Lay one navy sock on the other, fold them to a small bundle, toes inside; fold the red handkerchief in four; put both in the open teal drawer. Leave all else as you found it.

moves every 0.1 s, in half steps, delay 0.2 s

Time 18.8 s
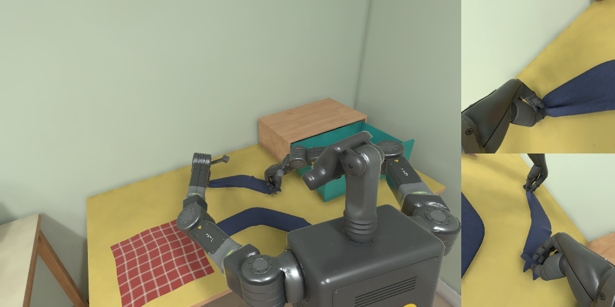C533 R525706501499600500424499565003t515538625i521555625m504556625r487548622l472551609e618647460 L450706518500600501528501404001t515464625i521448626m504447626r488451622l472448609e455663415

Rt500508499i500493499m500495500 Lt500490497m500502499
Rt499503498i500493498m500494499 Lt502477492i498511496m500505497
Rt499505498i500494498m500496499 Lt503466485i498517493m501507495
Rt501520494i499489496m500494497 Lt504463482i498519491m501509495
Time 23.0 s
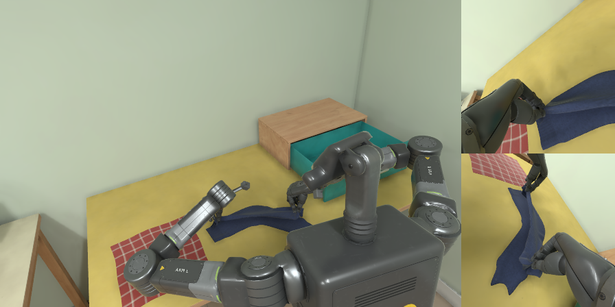C533 R541698454499600500411500545000t515541626i522551626m504551626r488546622l473549609e642642454 L466698451500600501550501414000t515462625i521448626m505450625r488453622l473451609e425665372

R502524473t503526489i498489495m500496496r499506500l499505501 L502524475t502475489i499511495m500502497r499495500l499495501
Rt501503497i499504499m500508499r499514500l498510501 Lt501496497i500495500m499491500r500488500l498487501
R501500498t500487499i499513500m500512500r500516500l499518501 Lt500511499i500487499m499488500r499481500l499482501
Rt501483499i498515500m500512499l500512500 Lt499515500i499486500m500488500r500485500l501486499
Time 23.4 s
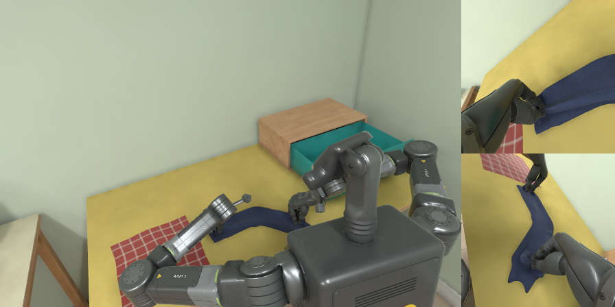C533 R542703448499600500411500545000t515542625i523554626m504554625r487553622l472554610e641645455 L466704446500600501550501414000t515460625i522446626m504446625r487448622l472446610e424666367

Rt501483499i498513499m500511500r501508500l501506499 Li500488499m500490500
Rt500493500i499505499m500506500r500505500l501505499 Lt500506500i500495500r501496500l501496499
L501498498t500501500i500499500
R502496500t500498500i501501500m500502500r500504500l500506500 L501496498t500501500i500499500r500498500l500497500
